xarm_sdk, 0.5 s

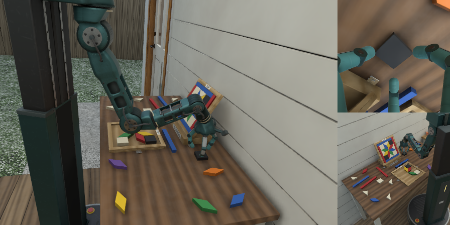R 510 111 862, 0 0 -100, -83 -56 0, 67, tips 0 -41 149, 36 21 149, -36 21 149. Base. Camera 420 -783 1431, -7 91 -42, 99 12 9
arm.set_servo_cartesian([510.0, 111.0, 861.5, 180.0, 0.0, -56.2])
arm.set_gripper_position(386)
arm.move_thumb(0.0, -41.4, 149.1)
arm.move_index(36.4, 21.0, 148.8)
arm.move_middle(-36.5, 21.0, 149.4)
base.move(0.0, 0.0, 0.0)

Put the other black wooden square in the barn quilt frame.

arm.set_servo_cartesian([508.6, 111.7, 837.4, 180.2, -0.1, -56.1])
arm.set_gripper_position(351)
arm.move_thumb(0.0, -39.4, 149.1)
arm.move_index(32.4, 19.0, 147.8)
arm.move_middle(-32.5, 19.1, 148.4)
base.move(0.1, 0.0, 0.0)
